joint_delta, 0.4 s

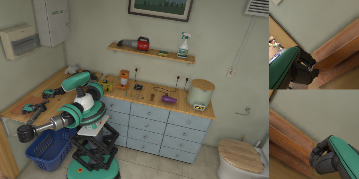R joints 113 49 -102 130 23 -72 91, 568 -71 901, 48 6 -87, 87 10 49, 0, tips 16 44 122, 20 59 126, 4 55 124, -12 52 122, -28 54 109. L joints 111 65 -100 137 22 -73 88, 553 166 900, 48 2 -88, -88 -3 -48, 0, tips 16 -43 122, 20 -58 126, 3 -56 125, -13 -50 122, -27 -53 110. Torso joints 138. Base. Camera -640 1120 2011, 21 -83 -52, -95 -30 10

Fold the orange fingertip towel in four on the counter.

R477500487502453499519501t501511495i500488496m500498499l500500500 L488498471502449503528500t501486494i500513495m501505497r500499500 T502 B500500500
